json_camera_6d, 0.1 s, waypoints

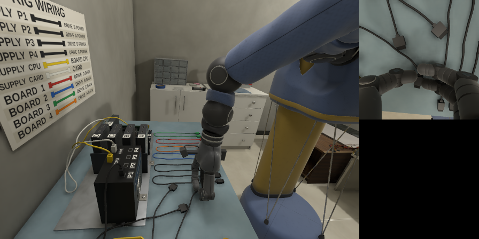R 66 227 508, -12 93 34, -8 -35 93, 3, tips 0 -15 158, 15 6 158, -15 15 161. Base. Camera 1231, 7 -91 -41
{"arm": {"position": [0.066, 0.227, 0.508], "rotation": [-0.990, -0.089, -0.114, -0.076, -0.348, 0.934], "gripper": 0.003, "thumb": [0.000, -0.015, 0.158], "index": [0.015, 0.006, 0.158], "middle": [-0.015, 0.015, 0.161]}, "base": [0.000, 0.000, 0.000]}

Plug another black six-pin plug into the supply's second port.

{"arm": {"position": [0.046, 0.218, 0.506], "rotation": [-0.990, -0.088, -0.111, -0.073, -0.357, 0.931], "gripper": 0.000, "thumb": [0.000, -0.003, 0.150], "index": [0.015, -0.001, 0.154], "middle": [-0.015, 0.001, 0.154]}, "base": [0.000, 0.000, 0.000]}
